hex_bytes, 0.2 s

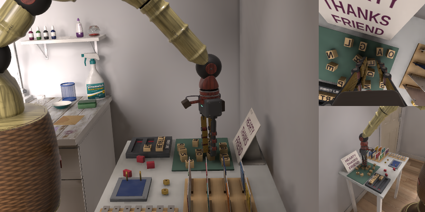R 144 503 1255, 0 100 0, 22 0 -98, 30. Base. Camera 550, -2 27 96, 100 6 0

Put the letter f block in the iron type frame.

7FC801829800800800D1E800800800
